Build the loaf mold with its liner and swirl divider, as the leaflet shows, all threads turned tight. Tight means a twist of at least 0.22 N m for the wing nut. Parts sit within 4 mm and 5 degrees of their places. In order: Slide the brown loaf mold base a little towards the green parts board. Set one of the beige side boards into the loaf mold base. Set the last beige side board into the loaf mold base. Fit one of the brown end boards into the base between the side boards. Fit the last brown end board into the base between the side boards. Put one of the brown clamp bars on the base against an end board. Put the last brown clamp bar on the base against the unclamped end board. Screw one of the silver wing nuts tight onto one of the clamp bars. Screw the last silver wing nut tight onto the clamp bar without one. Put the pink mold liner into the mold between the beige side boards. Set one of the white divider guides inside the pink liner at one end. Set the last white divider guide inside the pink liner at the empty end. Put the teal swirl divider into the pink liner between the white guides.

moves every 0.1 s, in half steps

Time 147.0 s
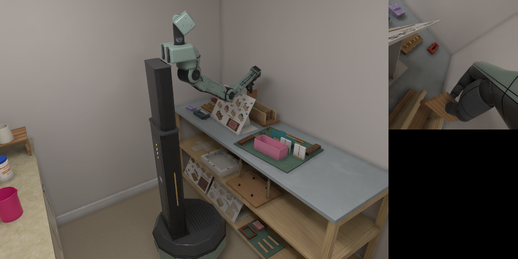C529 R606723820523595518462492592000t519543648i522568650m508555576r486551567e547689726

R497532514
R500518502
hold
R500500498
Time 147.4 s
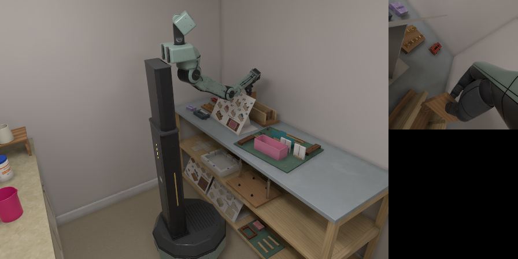C529 R605728822523595519460491591000t519543648i522568650m508555576r486551567e547689727

R500500498502500500500
hold
hold
hold
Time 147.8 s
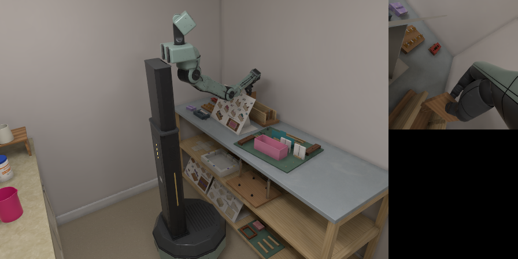C529 R605728822523595520460490591000t519543648i522568650m508555576r486551567e547689726

hold
R500510498500500498500
R500520498500500496500
R500520498
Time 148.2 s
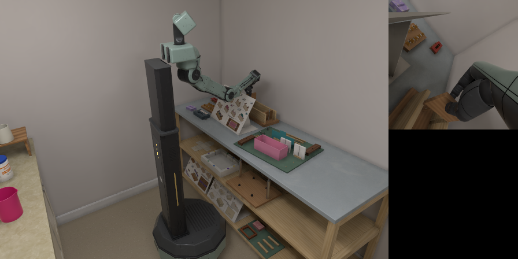C529 R605731821525595520459491591000t519543648i522568650m508555576r486551567e546690726

R500516500
R500512500
R500510500
R500506500
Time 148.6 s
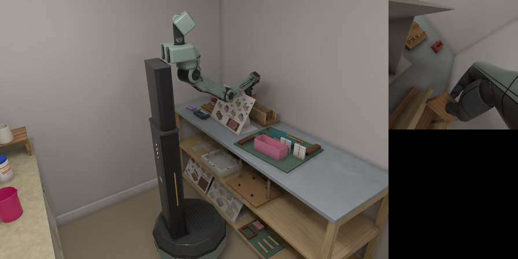C529 R605733821525595520460491591000t519543648i522568650m508555576r486551567e546691726

hold
hold
hold
R504510502498500506500
R508522505495500510500
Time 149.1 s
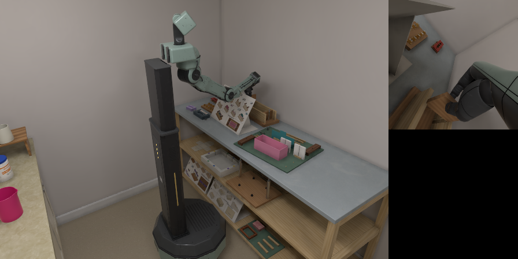C529 R605735821523595520460491591000t519543648i522568650m508555576r486551567e547689726

R506528502495500508500
R502532500498500504500
R498532498
R496530498502500498500t504515495
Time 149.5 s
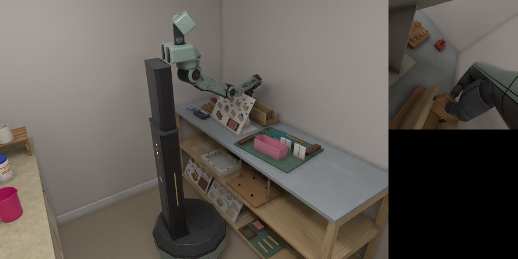C529 R606742822519597517460492591000t519543648i522568650m508555576r486551567e549686728

R496532498502500496500
R496532498502500496500
R498528500
R498522500
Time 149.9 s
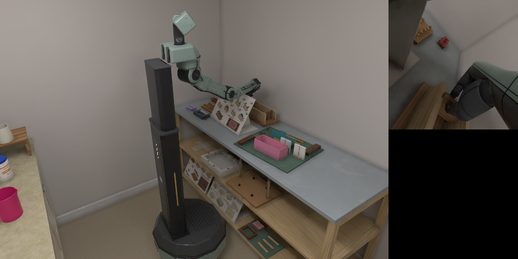C529 R605749821521596519460491591000t520543649i522568650m508555576r486551567e547688727

R498516500
R498512500
hold
R500504500
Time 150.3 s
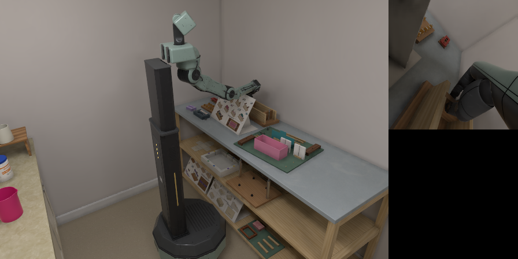C529 R605751821521596519460491591000t520543649i522568650m508555576r486551567e547688727

hold
R498504502
Rt503512497i502489496
Rt501504499i501496499
R500504500t501500500i500501500
Rt500500499
Rt500500499i499501500
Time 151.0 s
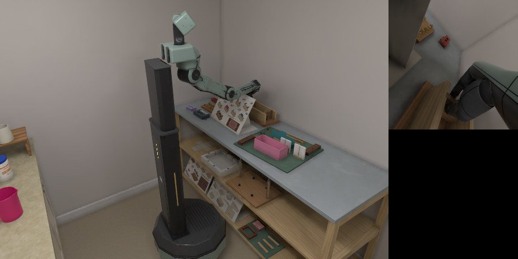C529 R605751821521596519460491591002t520541649i522570650m508555576r486551567e547688727

Rt500499500i499501500
Rt500498500i499503500
Rt500494500i499508499m500498503r500499504
Rt500494500i499507500m500499504r500498506
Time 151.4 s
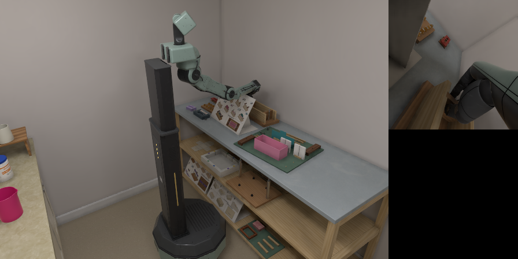C529 R605751821521596519460491591006t519538648i521573650m508554577r486551568e547688727

Rt500497500m500499509r500499506
R502496498m500500506r500499507
R504476500498500504500m500501505r500499506
R506454502495500510500m500500503r500499505
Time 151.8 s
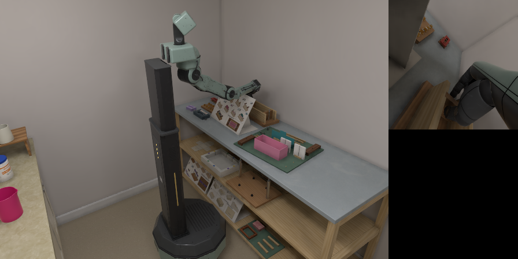C529 R605749821520596518460491591011t519535648i520578650m508553585r486549577e548687727

R508442505495500514500m500500503
R508446505495500514500
R506466502m500500502
R502488500
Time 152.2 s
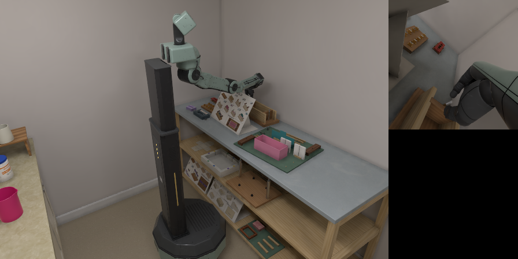C529 R607739822512598515461491592011t519535648i520578650m508553588r486548579e553677730

Rm500499502
hold
R502498498500502502500t500498500i500501499
R507488485498508502500t500495500i499505499
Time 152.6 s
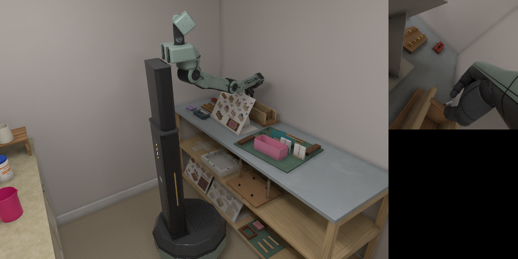C529 R607738822512598515462491592012t519534648i520578650m508552590r486548579e553677730

R512476471498514502500t500492500i499508500
R518478453500522502500t500490500i499510500
R527486440500528504500t500490500i499509500
R527496436498530506500i500506500
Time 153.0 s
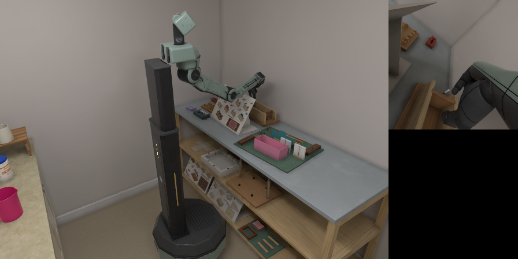C529 R612734811512599512479491597029t519523648i519590650m508552590r486548579e550689723

R529498436498532504500
R527502440498530504500
R527502440498530504500
R527502440498530504500
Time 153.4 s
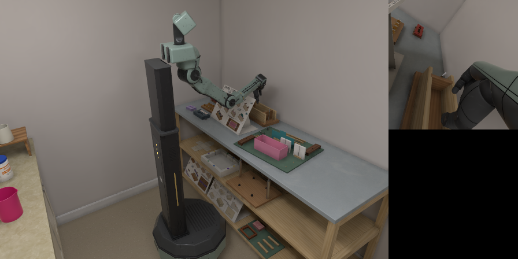C529 R618734797511599508503492600032t519521648i520591650m508552590r486548579e548698714

R527502438498530504500
R527502440500528504500
R527502440500528504500
R527502440500530504500
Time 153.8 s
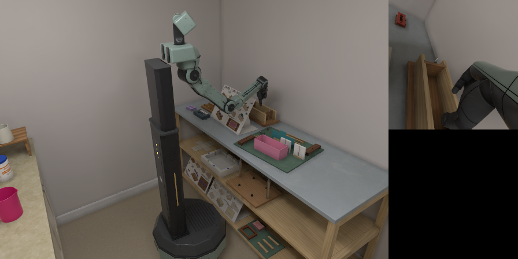C529 R624734783510599506526492596032t519521648i520591650m508552590r486548579e546705707

R527504438500530504500
R527504438500530504500
R527504436500530504500
R529502438500530502500
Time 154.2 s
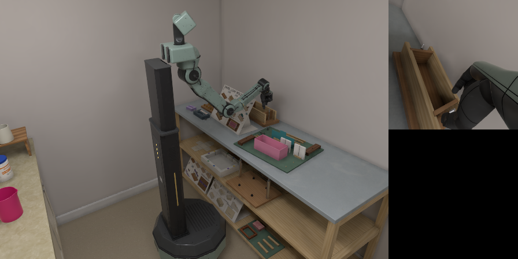C529 R630735769508600504548492587032t519521648i520591650m508552590r486548579e544709700

R529504436500530502500
R527502436500530504500
R527504436500532504500
R527504438502532502500
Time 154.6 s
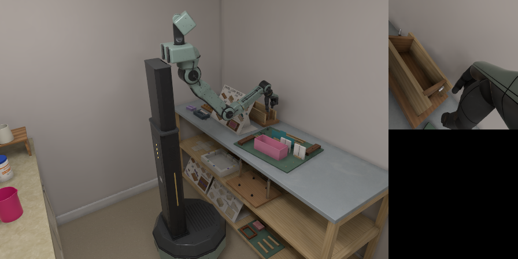C529 R636736754506600504568493573032t519521648i520591650m508552590r486548579e543712695

R527504438502530502500
R527504436502530504500
R529504436502530502500
R529504434502532502500
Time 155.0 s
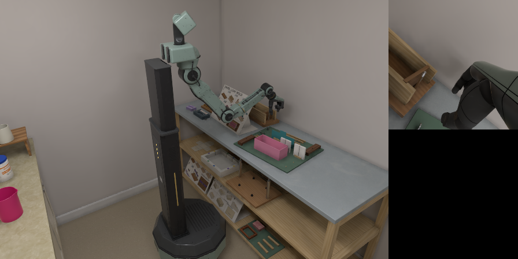C529 R642737740505600505583493555032t519521648i520591650m508552590r486548579e542714690

R530506432502534502500
R534506423502538502500
R537508413502542502500
R542510401504546502500
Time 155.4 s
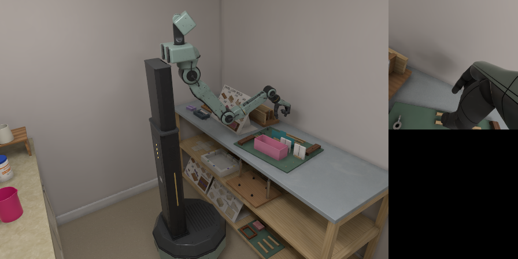C529 R650738722504600506596495527032t519521648i520591650m508552590r486548579e542715685

R545512395506550502500
R547512391506554502500
R547512391504554500500
R545512391504552500500
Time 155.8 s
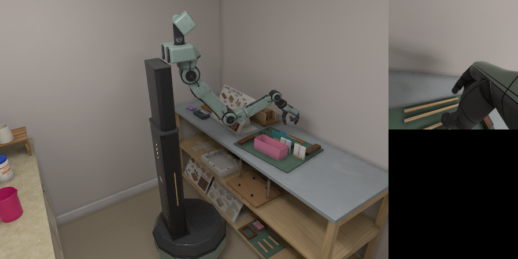C529 R660741698505599510599496487032t519521648i520591650m508552590r486548579e545714679

R547514391504552498500
R547516391504554498500
R545516391506554498500
R547518391504554496500
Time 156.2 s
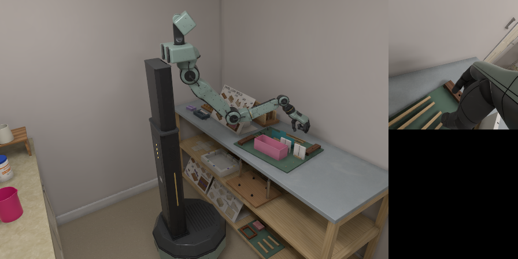C529 R670745673510599512585498448032t519521648i520591650m508552590r486548579e551709674

R547524391504552496500
R540534403504548496500
R535546417502542496500
R525548446500528496500
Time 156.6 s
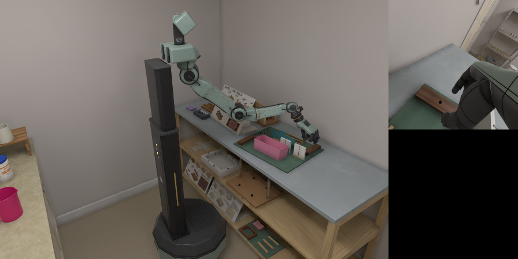C529 R679753653516598511563499423032t519521648i520591650m508552590r486548579e560701669

R510538475498514496500
R502524494
hold
hold
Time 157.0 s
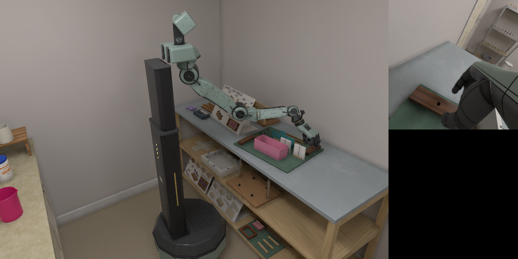C529 R680757651518598510560497420032t519521648i520591650m508552590r486548579e562699668

hold
R500512500
R498524500500502500500
R498532500
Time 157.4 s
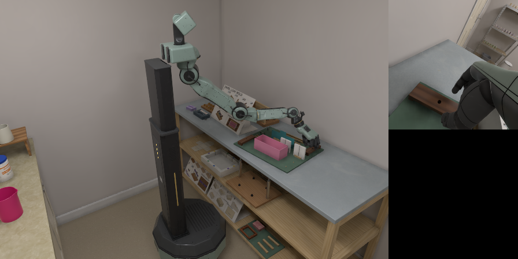C529 R679761651518598510560497420032t519521648i520591650m508552590r486548579e562699668

R500536502
R500532500
R500524500
R500512500
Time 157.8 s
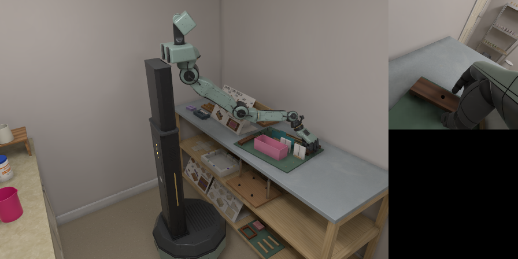C529 R679768651517598510560497420032t519521648i520591650m508552590r486548579e563698668

hold
hold
Rt501503500i500499500
Rt501506500i500495500
Rt500509500i500492500
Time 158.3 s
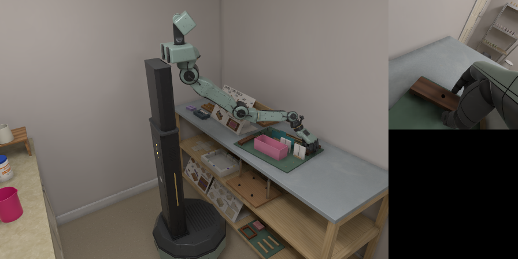C529 R679768651518598510560497420026t520525648i520588650m508552590r486548579e563698668

Rt500510500i501490500
Rt500510500i501489500
Rt500501499i500497499m500500499
Rt501507498i501492498m500500497r500500497
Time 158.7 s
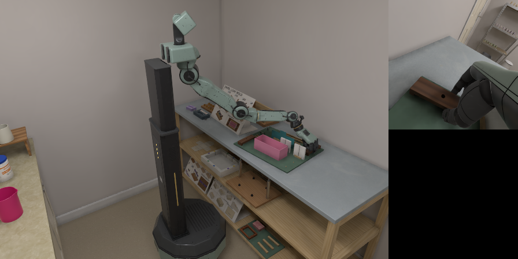C529 R679768651518598510560497420021t520528649i520584650m508552589r486548579e563698668

Rt501513496i502486496m500499496
Rt501515497m500500496r500500496
Rt501516496i502484496m500500496r500500497
R500496500m500500496r500500497
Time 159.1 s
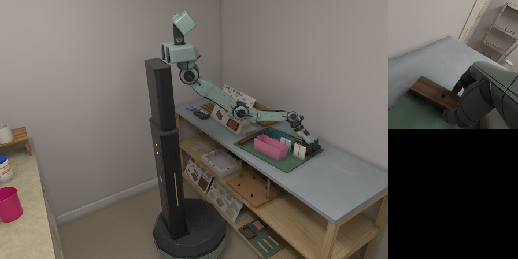C529 R679768651518598510560497420019t520529648i520583650m508552584r486549574e563698668

R500486500m500500496r500500497
R500474500m500500496r500501497
R500466500
R500466500m500500497r500501497
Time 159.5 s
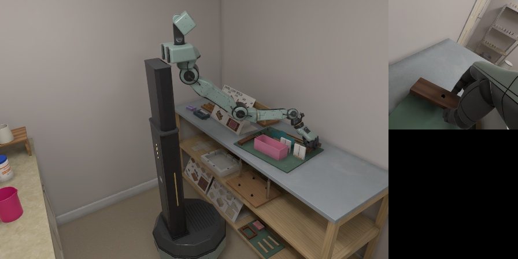C529 R679762651518598510560497420019t520530648i520583650m508552579r486550571e562699668

R500480500
R500494500m500501498r500501497
hold
Rm500502498r500502499
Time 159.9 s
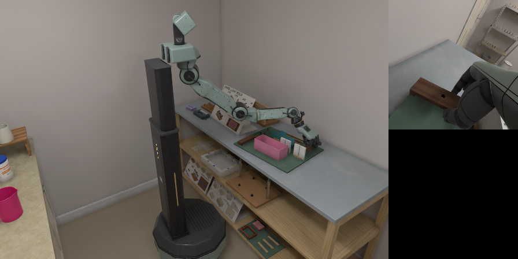C529 R679760651518598510560497420019t520530648i520583650m508553577r486551568e562699668

R500494500
R498474506
R493452515
R483440541500502500500
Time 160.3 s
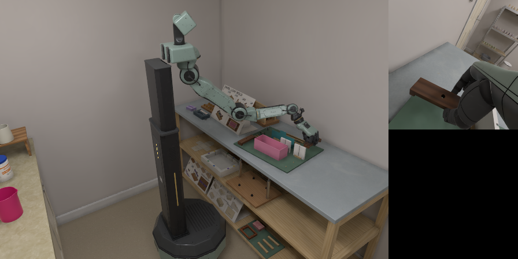C529 R678753654518598510559497420020t520530648i520583650m508554576r486552568e561700669

R470438568
R462444593500504500500
R457456605502506500500
R457464609
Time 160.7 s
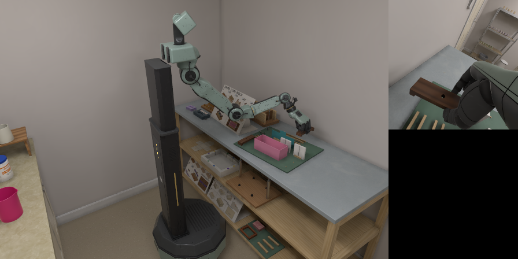C529 R670742674520598510557497418020t520530648i520583650m508554576r486552568e556705678

R455470609500504502500
R455472609500506500500
R455474611502506500500
R455476611
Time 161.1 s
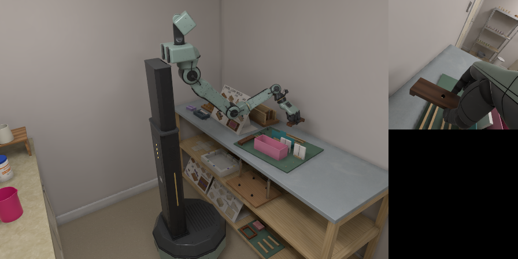C529 R660735698521597509554497416020t520530648i520583650m508554576r486552568e551707689

R455476611500504500500
R453478612500506500500
R453480612500506500500
R455482613500504500500
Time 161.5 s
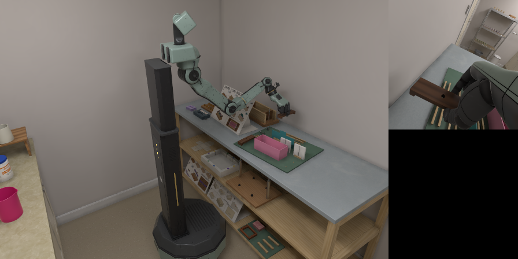C529 R650731723522597508550496414020t520530648i520583650m508554576r486552568e548705702

R455484613502504500500
R453484612502506500500
R453486610500506500500
R453490609500504500500
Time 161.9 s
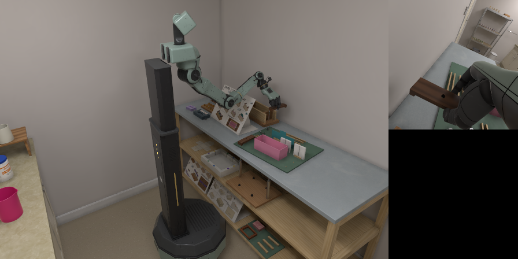C529 R640728748523597508547496412020t520530648i520583650m508554576r486552568e545700715

R453496607502504500500
R456512591502504502500
R466528571500504502500
R481534541
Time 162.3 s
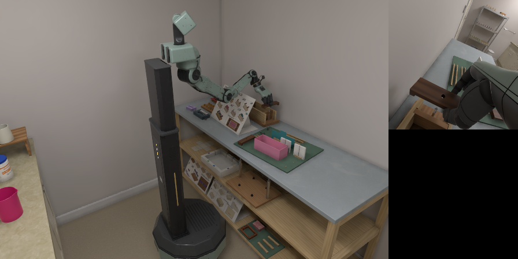C529 R632732766523597506544496410020t519530648i520583650m508554576r486552568e543693727

R493530515502500500500
R498518502
hold
hold
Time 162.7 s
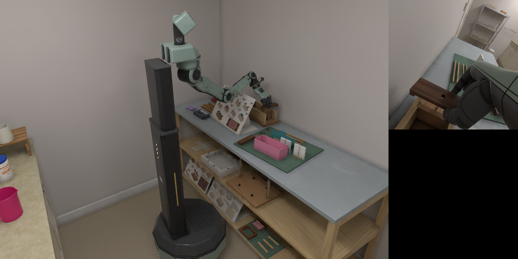C529 R631735767523597507544497410020t519530648i520583650m508554576r486552568e542693727

R500508500
R500518500
R502522500
R502520500
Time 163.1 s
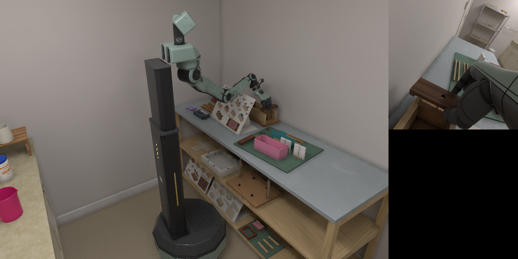C529 R632739767523597507544497410020t519530648i520583650m508554576r486552568e542693727

R500516498
R498512500
R498512500
R500510500
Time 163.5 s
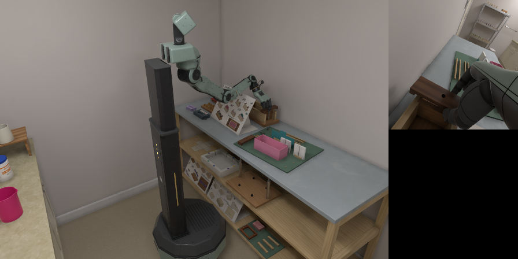C529 R632742767523597507544497410020t520530648i520583650m508554576r486552568e541694727

R500506500
hold
hold
R500492500
